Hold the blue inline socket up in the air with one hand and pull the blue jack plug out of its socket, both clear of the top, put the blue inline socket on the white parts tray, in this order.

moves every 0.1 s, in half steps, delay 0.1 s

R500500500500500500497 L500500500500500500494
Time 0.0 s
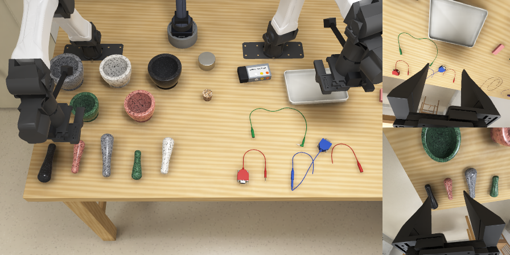C561 R409731378501600500600499499075 L585720404499600500600501500075

R516500501500502496500 L495504488496502500500
R543500504501506492494 L485512471488504501490
R575498507501510484500 L475524446476506502500
R603496509500514478496 L465532425466508503490
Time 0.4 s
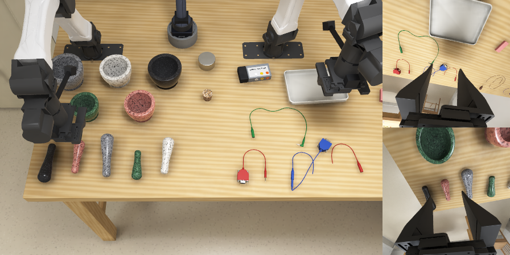C561 R414731378504600500600496497067 L583721400499600495600501498059

R617494510502516474500 L458538411462510503500
R625494511501516472495 L451540406460510504491
R628492513501516472500 L449542404460510504500
R630490514501518472495 L449544404462510503494
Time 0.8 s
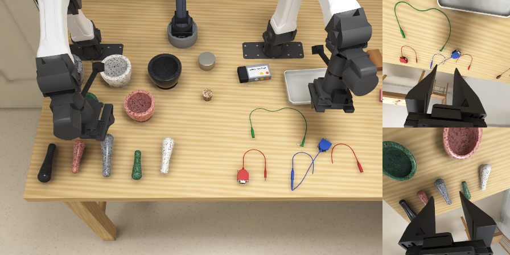C561 R436730380521598500597480488058 L576728384497596471600501491040

R632492512501518472500 L451546406466510503500
R634492512501518472495 L454550408472508504500
R633494510501518472500 L456550414482504504500
R633492510501518472496 L459552419490502503500
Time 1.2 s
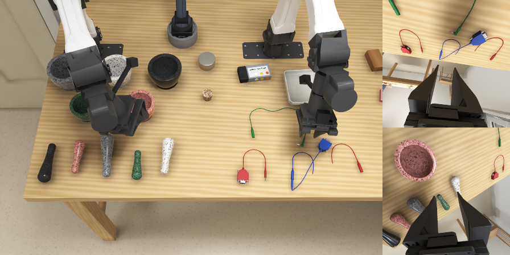C561 R460729382538593498590463477048 L568737366493588453599500485034

R633490510501516470500 L466546431
R633488510501516470495 L473536444
R632490512501516472500 L482524461
R628492513501516472495
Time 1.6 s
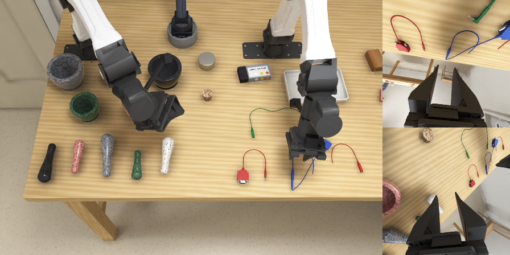C561 R485727384554584494578447467039 L561745354492587451599501484034

R628494513503516472500
R629496510503516472496
R633498508503518472500
R635498508503518472496
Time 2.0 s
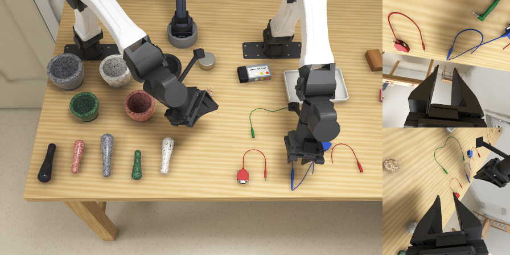C561 R509726386567573488564435459030 L561746353491587451599501484034

R627496509502516474500
R619496507502514474500
R601494507500514478500
R577496507501510484500
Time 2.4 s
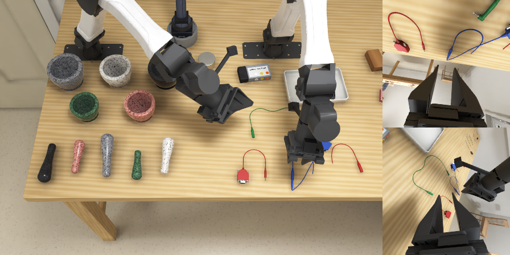C561 R533725388577561482547426452026 L561746353491587451599501484034

R549498506501508490500
R524500502499504494497
R510498499
hold
